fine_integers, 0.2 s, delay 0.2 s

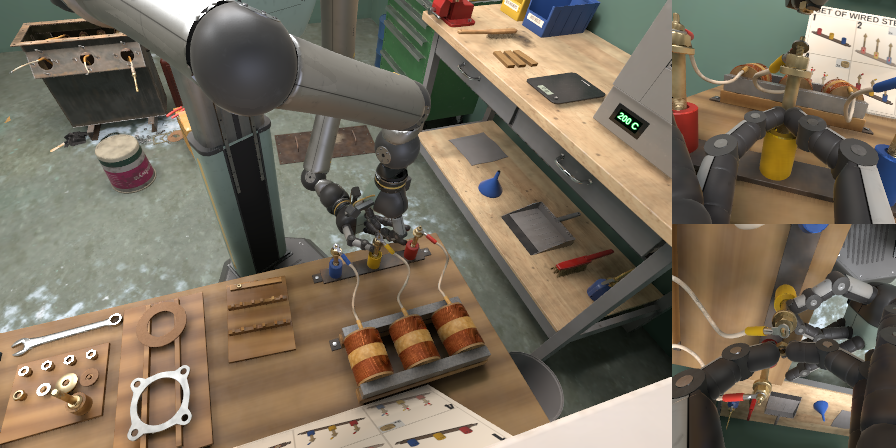R 437 45 147, -1 0 -100, -100 7 1, 4, tips 0 -13 129, 23 84 143, 0 9 131, -23 78 145. L 419 55 64, 94 -28 19, -30 -95 10, 0, tips 0 8 144, 23 -95 136, 0 -5 147, -23 -93 137. Base. Camera 728 -372 762, -46 44 -77, 67 74 3
43699,4478,14659,21372,-22960,-160,385,0,-1260,12901,2303,8417,14302,0,895,13087,-2303,7765,14495,41920,5502,6364,18185,-1714,21740,0,0,839,14394,2303,-9481,13585,0,-488,14710,-2303,-9266,13672,0,0,0

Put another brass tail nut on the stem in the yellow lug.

43891,4347,14336,26432,-16782,-380,0,0,-386,12379,2303,8888,13979,0,-518,12176,-2303,7773,14489,42673,5195,6419,18187,-1699,21718,27,0,357,14255,2303,-9693,13462,0,703,14260,-2303,-9212,13748,0,-1,2
